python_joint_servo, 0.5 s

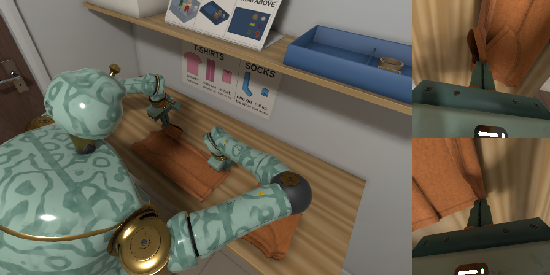R joints 119 33 -108 114 -132 87 -32, 554 -124 49, 35 -1 -94, 94 1 35, 3. L joints 97 44 -67 117 127 -131 27, 522 187 116, 20 1 -98, -98 0 -20, 2. Torso joints 169. Base. Camera 51 -423 732, 57 46 -67, 66 -75 4
right.servo_j([2.083, 0.582, -1.890, 1.991, -2.296, 1.514, -0.550])
right.gripper.move(0.003)
left.servo_j([1.689, 0.762, -1.165, 2.046, 2.215, -2.289, 0.468])
left.gripper.move(0.002)
torso.move(0.169)
base.move(0.000, 0.000, 0.000)

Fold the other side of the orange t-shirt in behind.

right.servo_j([2.076, 0.594, -1.923, 2.101, -2.434, 1.524, -0.421])
right.gripper.move(0.000)
left.servo_j([1.623, 0.838, -1.193, 2.273, 2.119, -2.226, 0.571])
left.gripper.move(0.000)
